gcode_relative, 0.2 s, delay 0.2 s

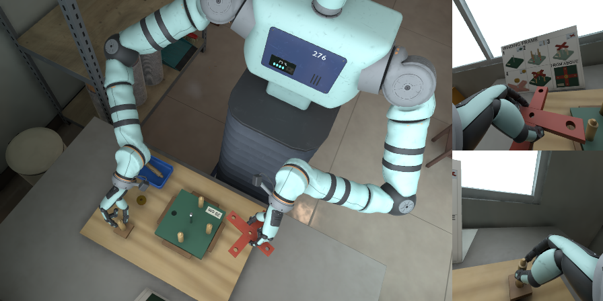R 556 -259 98, 36 46 -81, 79 -61 0, 6, tips 13 25 104, 13 51 106, 6 36 62. L 424 83 173, 25 -40 -88, -85 -53 0, 25, tips 12 -13 104, 12 -63 106, 5 -37 56. Base. Camera 677 43 1041, -45 -14 -88, -46 88 10

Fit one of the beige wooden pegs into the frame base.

T1 G91 G1 X-0.1 Y-0.2 Z4.2 A0.0 B0.0 C0.0 S0.0
T1 M100 (thumb) 0.7 2.4 0.1
T1 M100 (middle) 0.0 0.0 -2.0
T2 G91 G1 X0.0 Y0.0 Z0.0 A0.0 B0.0 C0.0 S10.2
